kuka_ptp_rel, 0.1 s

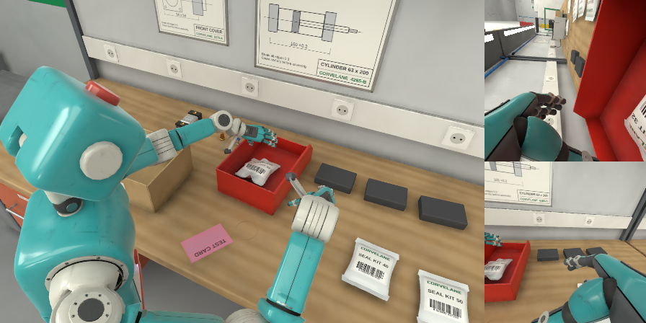R joints 70 21 -44 84 -112 66 -129, 435 21 278, -13 70 -71, 98 18 0, 63, tips 10 -8 81, 16 69 82, 4 70 83, -6 27 43, -14 26 39. L joints 49 49 -26 48 91 -40 -83, 475 370 142, 52 26 -81, -74 61 -28, 63, tips 10 8 81, 14 -69 82, 2 -70 83, -9 -70 81, -19 -69 68. Torso joints 467. Camera 175 -374 777, 22 72 -66, 95 -30 -1

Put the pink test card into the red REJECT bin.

R: GRIP(62.9)
L: PTP_REL {A1 2.26, A2 1.19, A3 -1.82, A4 1.38, A5 -1.91, A6 -3.25, A7 1.87}
